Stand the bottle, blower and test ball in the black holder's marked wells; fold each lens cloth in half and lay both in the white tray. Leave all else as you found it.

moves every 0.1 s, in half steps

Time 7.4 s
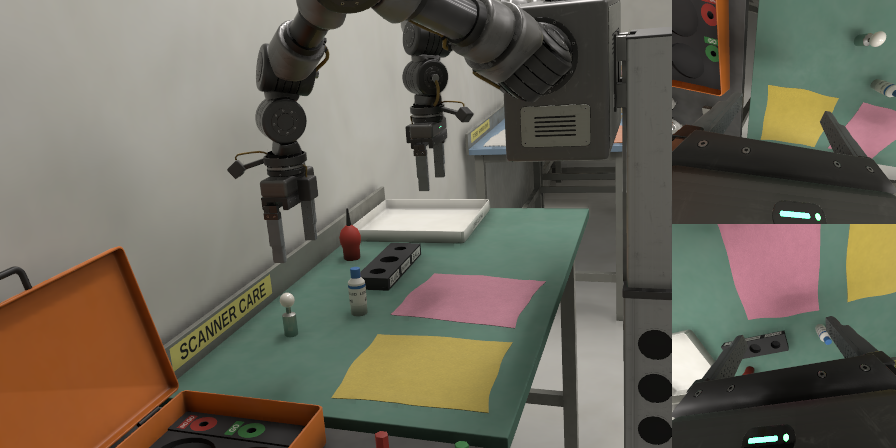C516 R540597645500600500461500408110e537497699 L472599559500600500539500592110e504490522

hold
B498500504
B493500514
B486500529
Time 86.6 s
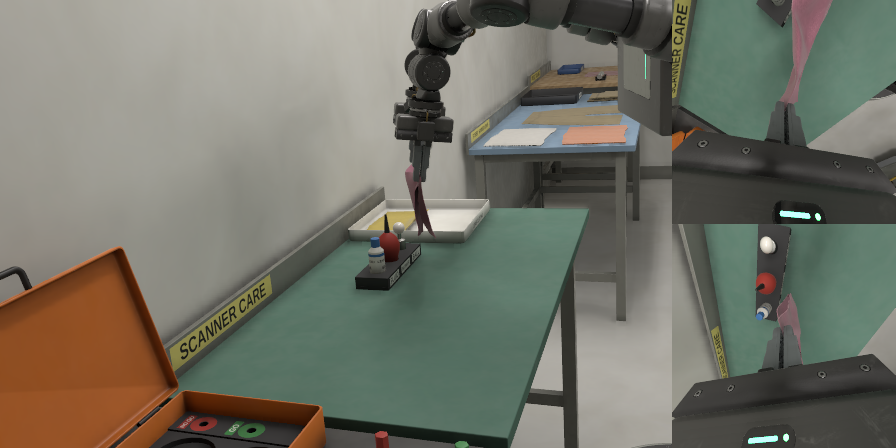C516 R533593689483599497598517504003e584505733 L532593639483598497598517503003e569504588

R408494564502472511500 L473496556502472511500
R411494562502472511500 L475496556502472511500
R415494559500474510500e498508502 L478494553500474508500e507496571
R425496553500478510500 L480494547500478508500e510490568
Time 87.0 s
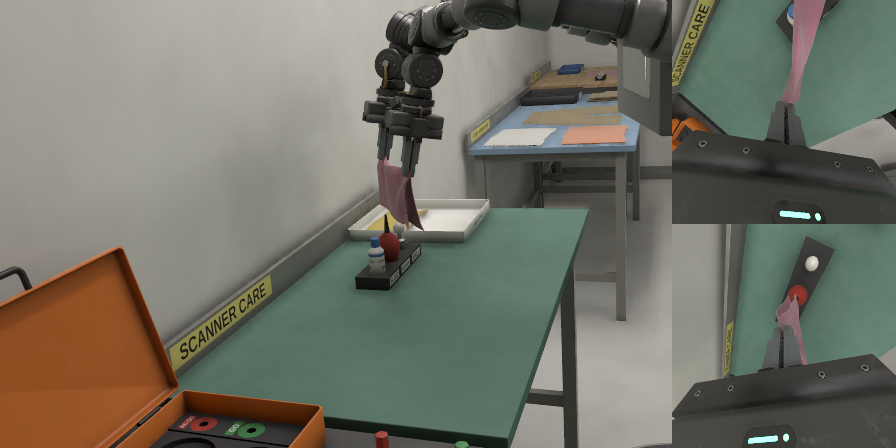C516 R516592701478597494595523521003e584507735 L527592650478597494595523521003e569505601

R442496539500482508500 L484494535501484506500e511488554
R462498524501488506500 L489496522501488506500
R479498510 L494498511
R493498503 L498500502
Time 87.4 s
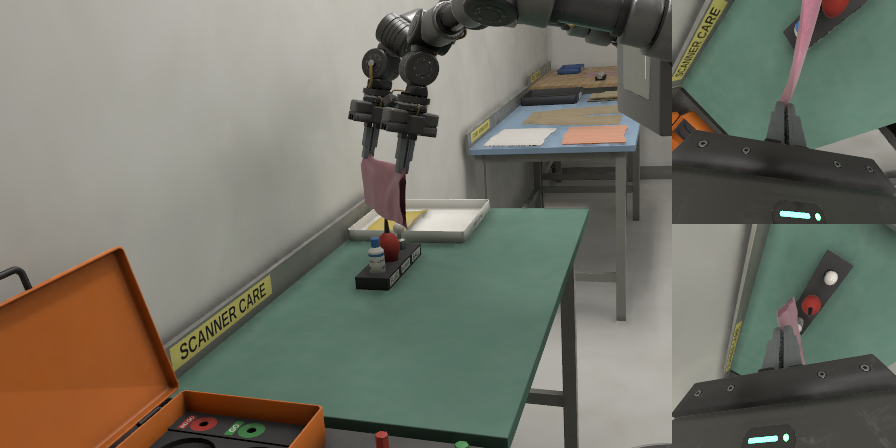C516 R509591705475597493592526528003e583509734 L525591654475597492593526527003e570504609

hold
hold
hold
hold
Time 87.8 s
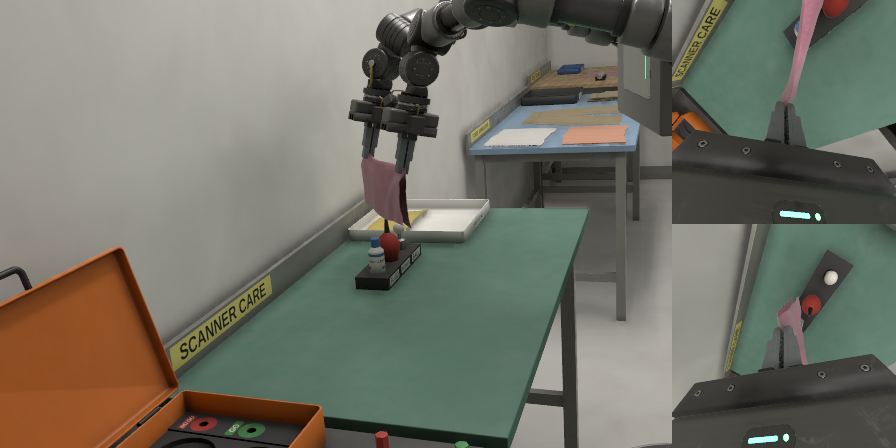C516 R509591705475597493593526528003e583509734 L525591654475597492593526527003e570504609

hold
hold
B500500496
B501500487
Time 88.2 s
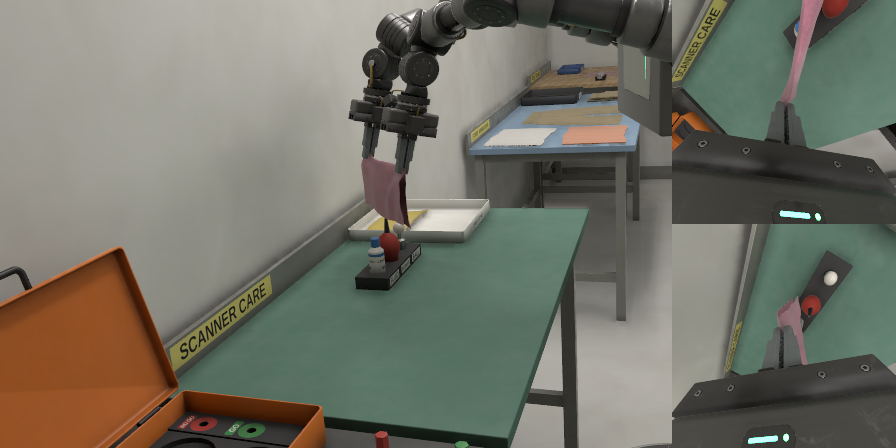C516 R509591706475597493593526527003e583509734 L525591654475597492593526527003e570504610

B503500474
R501500506 L501500504 B505500460
L500500508 B506500448
R500502508 B507500437
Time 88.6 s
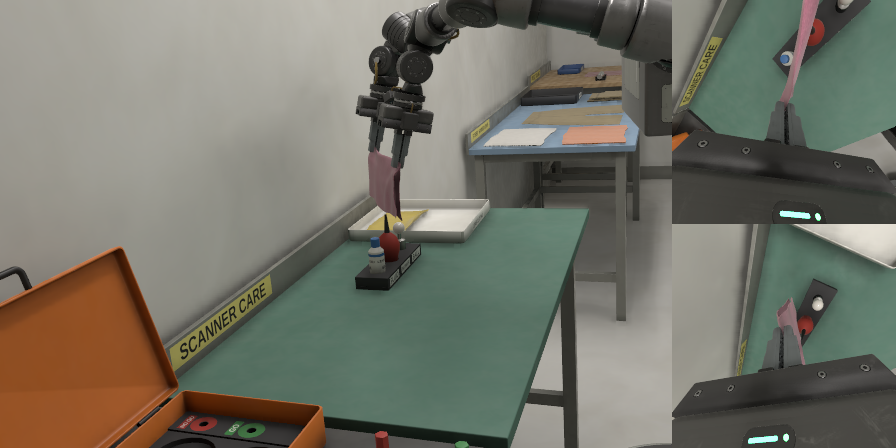C516 R515591728475597496595526516003e590509744 L524591675474597496595526516003e564504622

B508500430
R503498503 B509499424
L502498500 B510499420
B510499418
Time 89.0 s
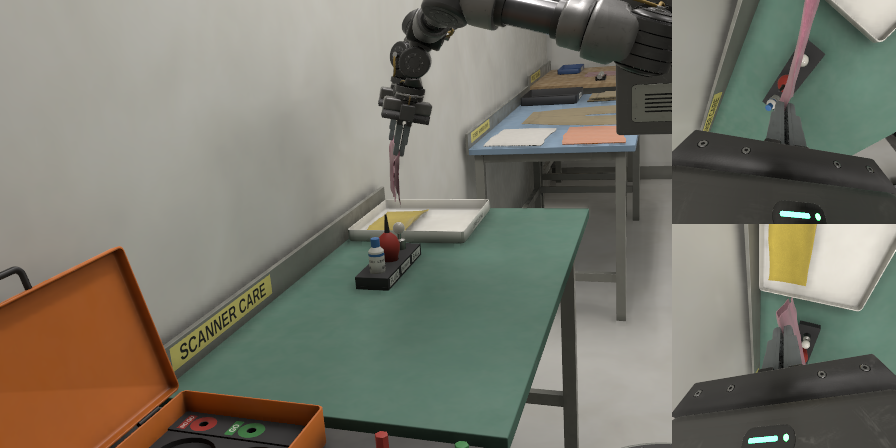C516 R531591764474597502596526495003e608509763 L528591710474597501596526495003e557504649

L502500502 B509499420
B508499423
B508499431
B508500437
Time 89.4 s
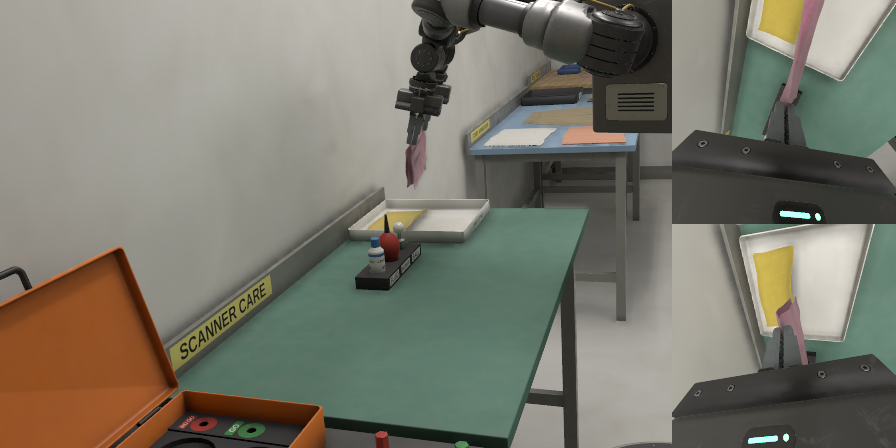C516 R554591795475597507593526475003e629509778 L540591743475597506593526474003e555504678

B506500447
R497500497 B504500459
L497500495 B503500472
R497498495 B502500486
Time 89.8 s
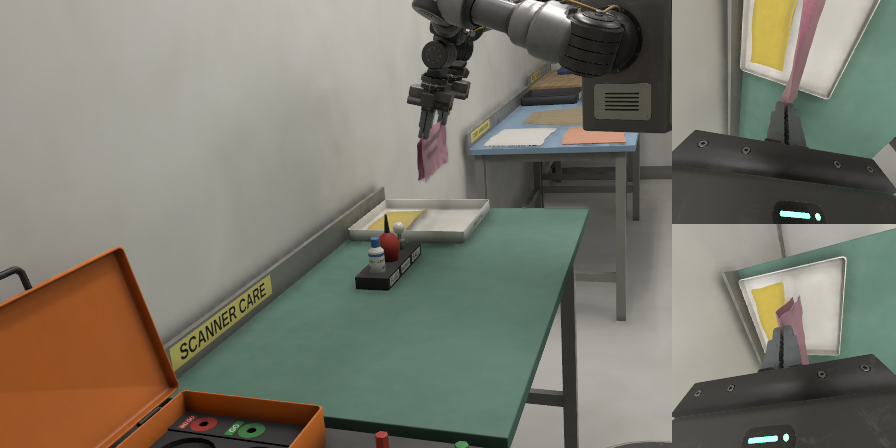C516 R568591808476597509590526465003e643509784 L548591758475597509590526465003e556504694

R495498493 L495498493
hold
hold
hold
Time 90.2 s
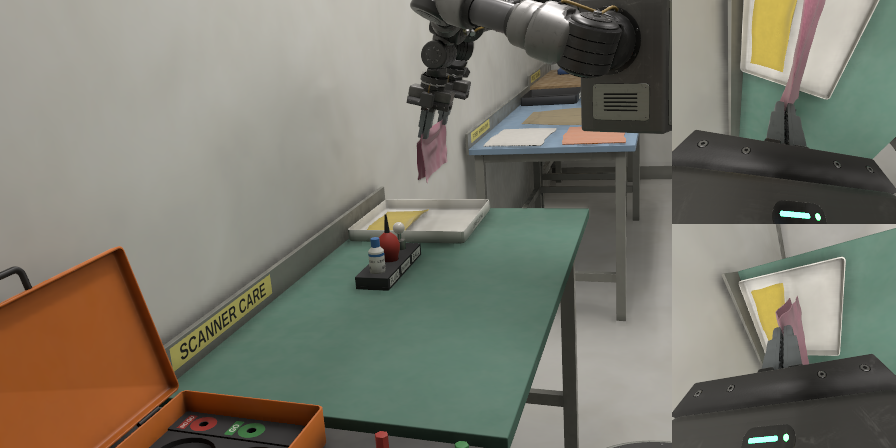C516 R567591807476597510590526465003e643509784 L548591757476597509590526464003e556504694

hold
hold
hold
hold
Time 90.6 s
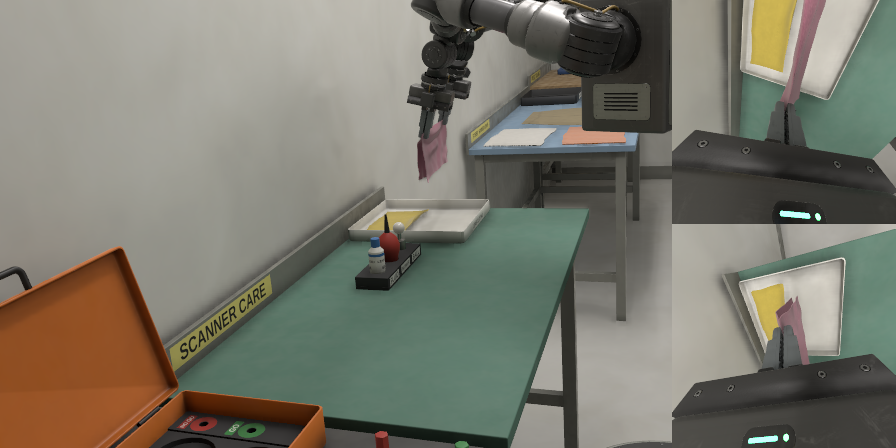C516 R567591808476597510590526465003e643509784 L548591757476597509590526464003e556504694

hold
hold
hold
hold
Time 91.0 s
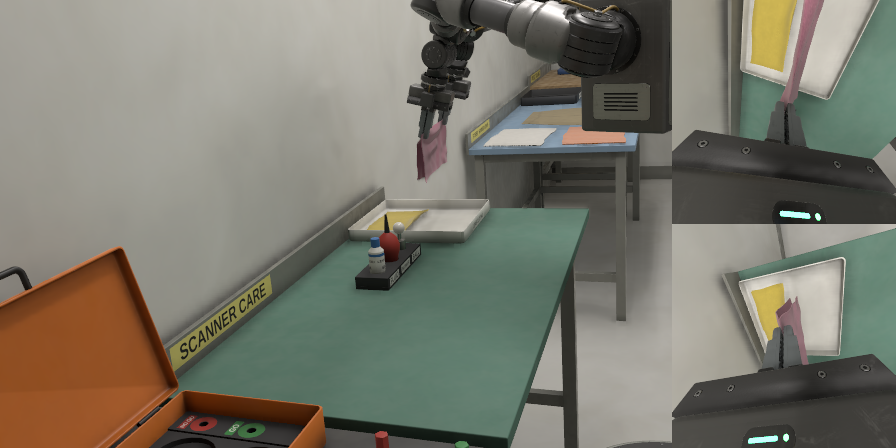C516 R567591808476597510590526465003e643509784 L548591757476597509590526464003e556504694

hold
hold
hold
hold
hold
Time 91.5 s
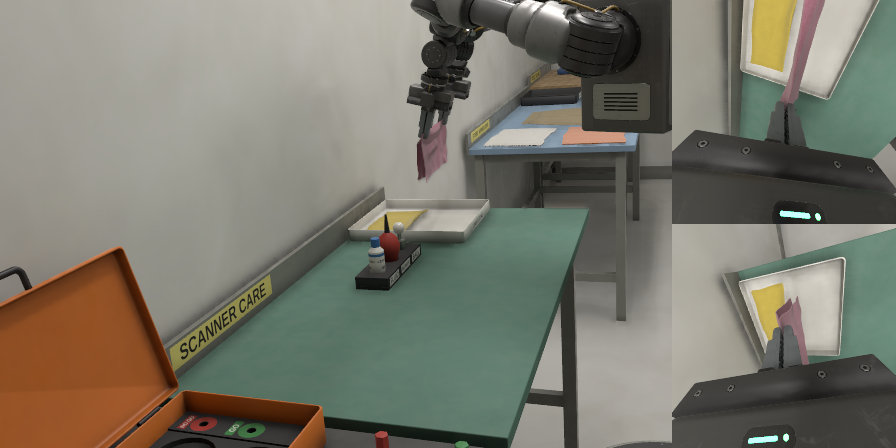C516 R567591808476597510590526465003e643509784 L548591757476597509590526464003e556504694

hold
R493510503501500504500 L493510503501500504500
R486524507504500509500 L484524509504500509500
R474548515508502518500 L472548516508502518500
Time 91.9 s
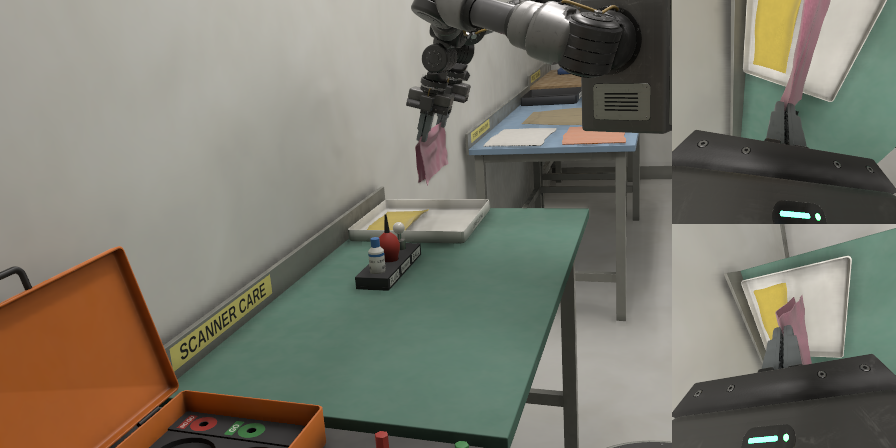C516 R566593808474596511589529465003e643510785 L547593758473596510589529465003e556505695

R462568522511502525500 L460566524511502525500
R453584529511502533500 L450584530514502532500
R450588532513500536500 L444588533515502536500e507582526
R452590530515502536500 L448590532515502534500e509588524
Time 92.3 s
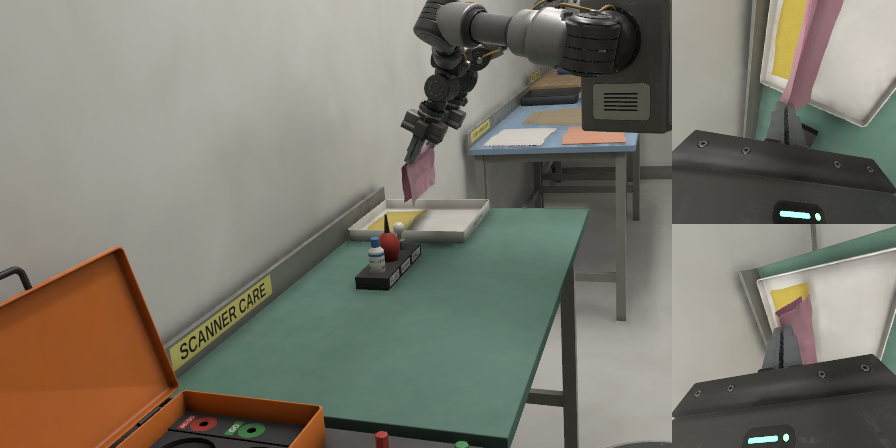C516 R558608813456588517582547467003e646523790 L538608763456588518582547467003e557517699

R458588524514502532500e512598513 L457588527514502532500e508598518
R476584515511502525500 L472584514509500523500e509592514
R494580507507500516500 L493580505505500513500e507588506
R515574497503500505500 L513572497e500572498
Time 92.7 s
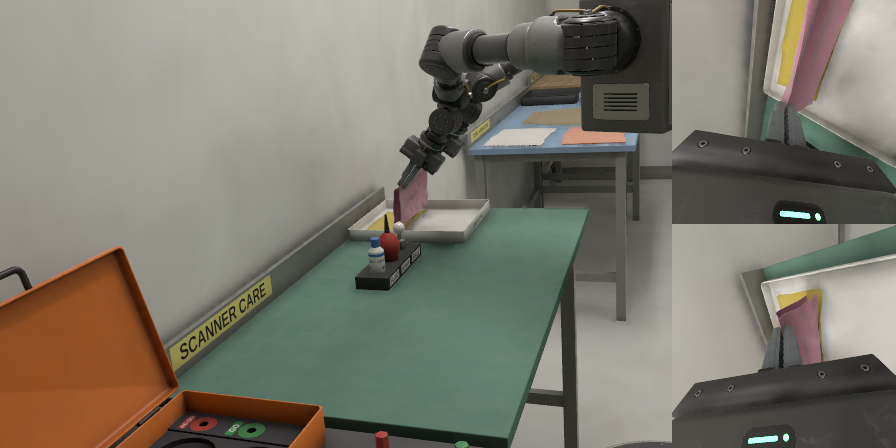C516 R553626817443578524572562470003e647540791 L532626767443579523573562470003e559535702

R531570488498500498500 L529570488500500498500
R543562483497500493500 L541562482497500493500
R547556480496500491500 L547556480496500491500
R554552479496500489500 L554552477494500489500
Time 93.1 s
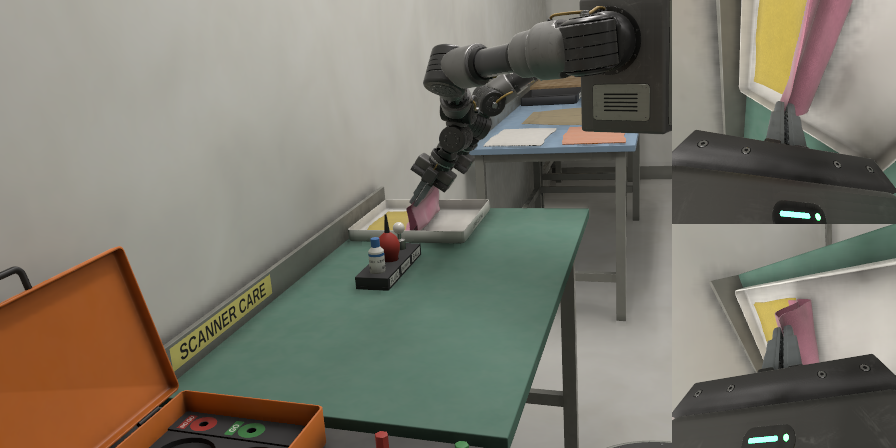C516 R561639813446581522575558469003e650547793 L540638764446581522575558469003e560545702

R554548477494500489500 L555550475494500489500
R557548476495500487500 L557548476495500487500
R557548476495500487500 L557548476495500487500
R557548476495500487500e525522509 L557546476494500489500
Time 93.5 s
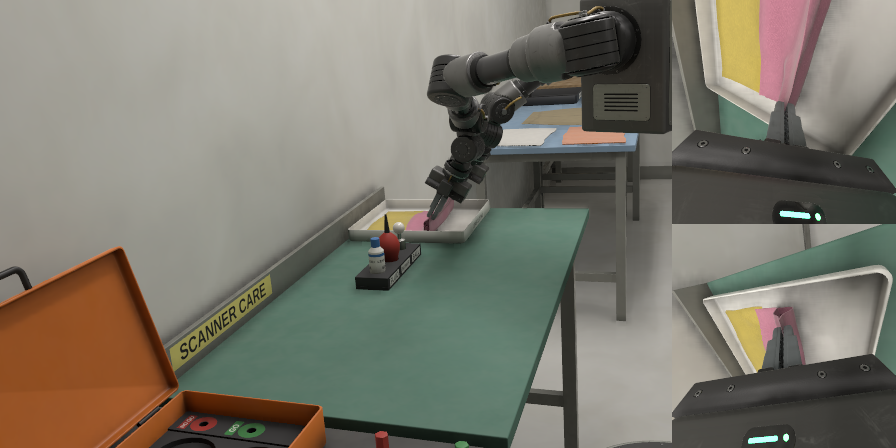C516 R572648809453586520580551467003e654550795 L551648759453586519580550467003e561551702

R554544479494500489500e526526512 L554546477494500489500
R549538480494500489500e519520508 L549538480496500489500e512520503
R543532483496500491500 L543534483496500489500
R529520488498500491500 L530520486497500493500
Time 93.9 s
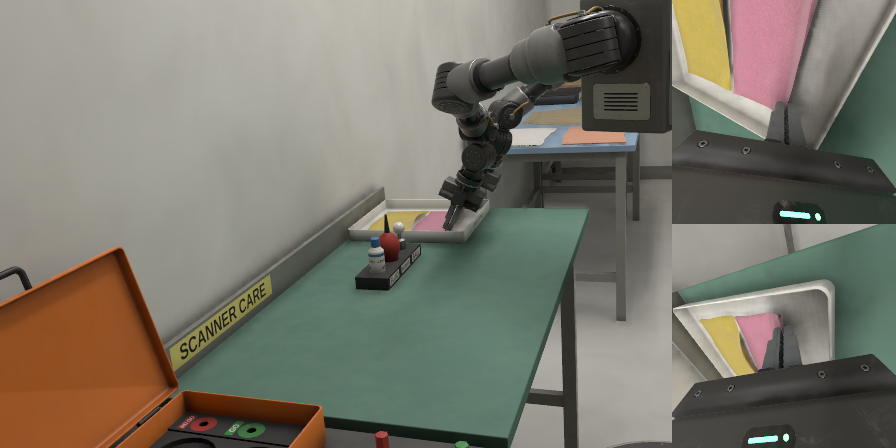C516 R581655805459590517583544466003e658554797 L560655755459590516583544466003e563555702

R521516490 L519514490497500495500
hold
L502502498
hold
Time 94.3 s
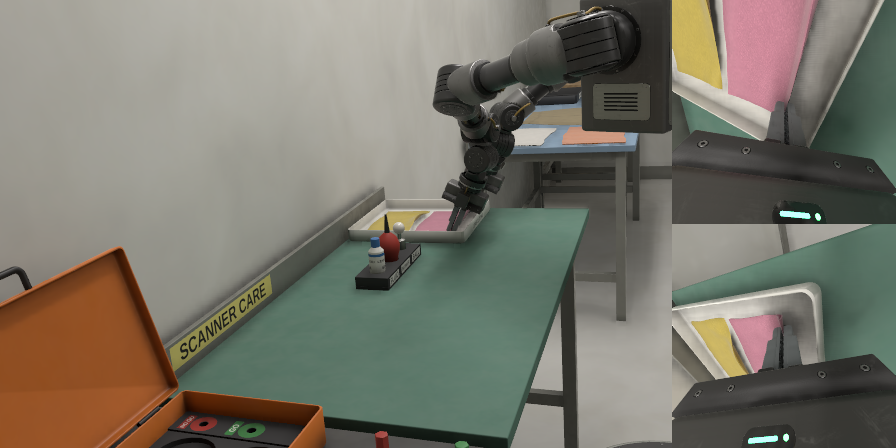C516 R583656804461591517584543466003e659555797 L562656755461591516584542465003e564556702

hold
hold
R500498500500500500522 L500500500500500500521
hold
R500500500
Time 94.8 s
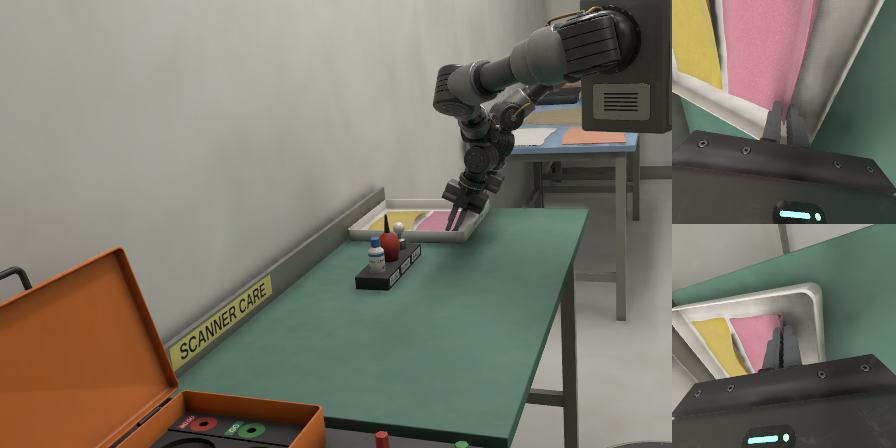C516 R583656804461590517584543466005e659554797 L562656755461591516584542465016e564556702

hold
hold
hold
R502496498 L500496498
R505488497 L505488497
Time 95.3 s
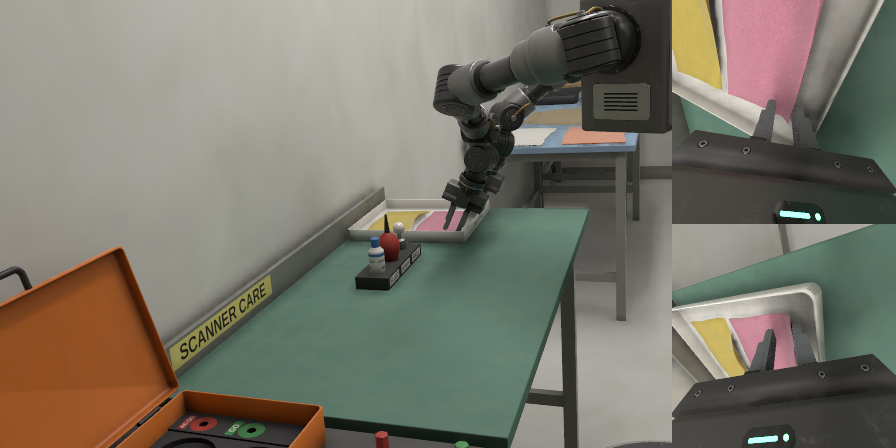C516 R583656804461591517584542466025e659554797 L562656755461591516584542465024e564556702

R511476496500500500503 L509476496500500500504
R516464493 L516464493
R520450494498500498519 L516448491500500498520
R520434494497500493500 L517434489499500494500
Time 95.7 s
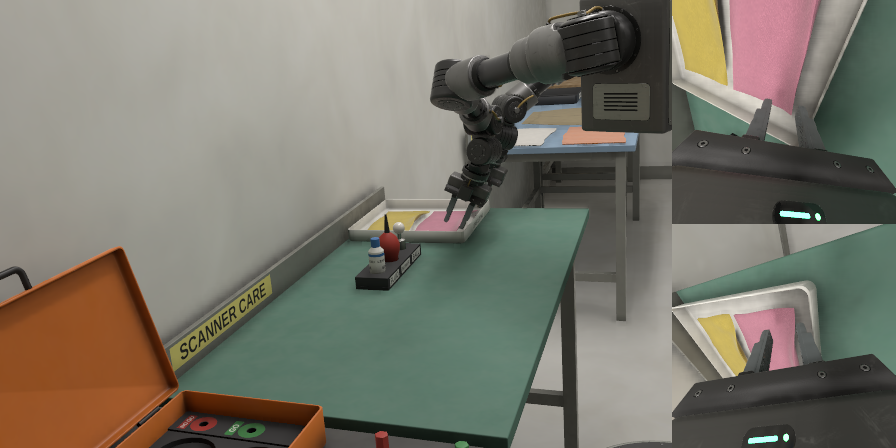C516 R585650803461591516584542466041e662550800 L564650753461591516584542465041e562552702

R521422498494500489519e505432513 L509424488496500489519
R516412501493500484500 L503414488493500484500e470430489
R515408505492500482518 L497408487492500482519e470412487
R515404507492500480500 L495404487492500480500
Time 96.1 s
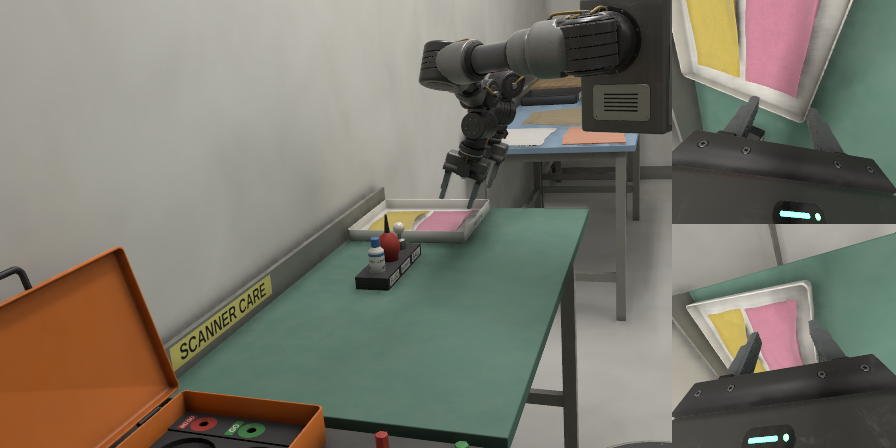C516 R589634804469594513587533464074e663536802 L565634751469594513587533464074e556539700

R517404508492500480506 L495406487490500479506e478406481
R515410507492500480500 L496412489492500482500e482416480
R511424505491500484500 L496426491493500484500e489424483
R507448504494500489500 L498448491494500489500e493450486
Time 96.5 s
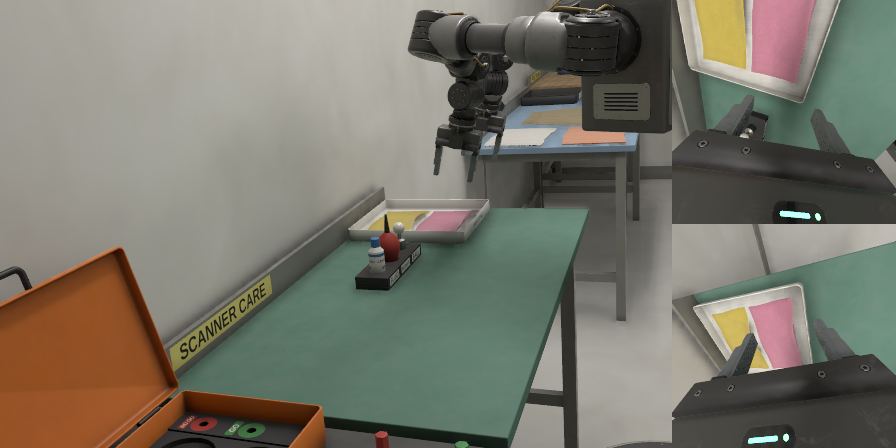C516 R592617805481598508590521463080e661523801 L565617749481598508590521462080e551523695

R503468503497500493500 L497468497495500493500e499466494
R502488502499500496500 Le500488498
hold
hold
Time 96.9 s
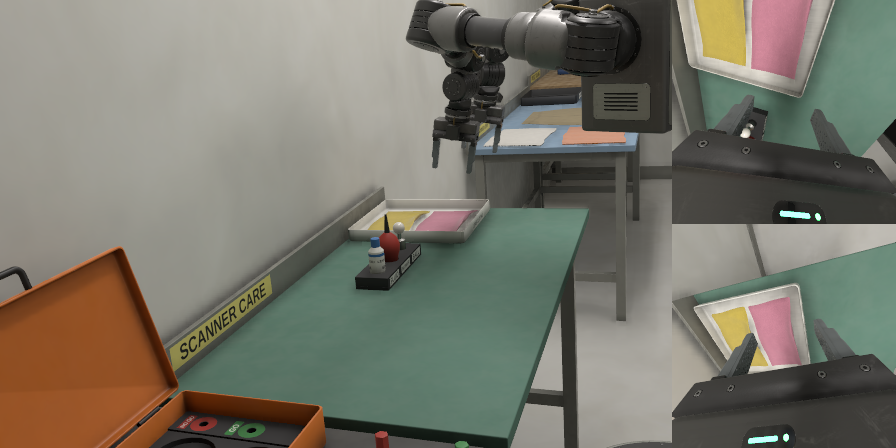C516 R592613805484599507591517462080e660520800 L564613748484599507591517462080e551519695

hold
hold
hold
hold
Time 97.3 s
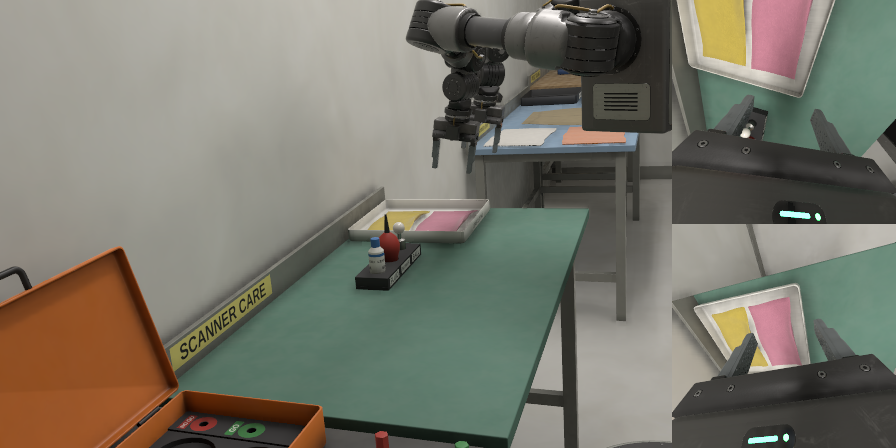C516 R592613805484599507591517462080e660520800 L564613748484599507591517462080e551519695

hold
hold
hold
hold
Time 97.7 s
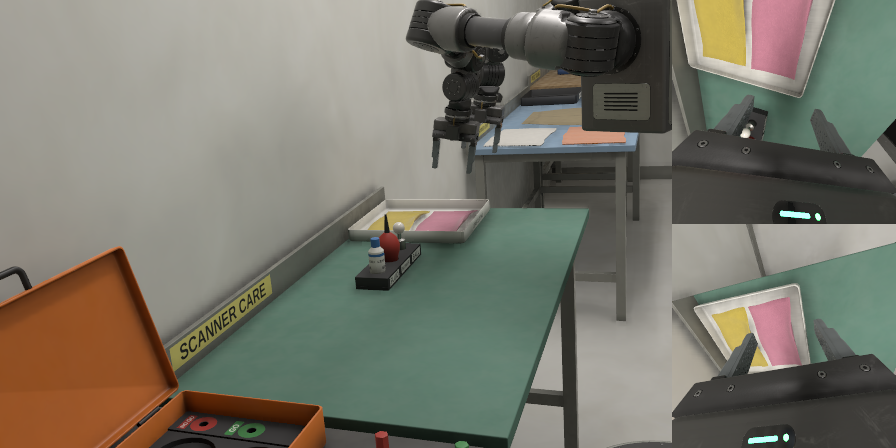C516 R592613806484599507591517462080e660520800 L564613749484599506591517462080e551519695

done
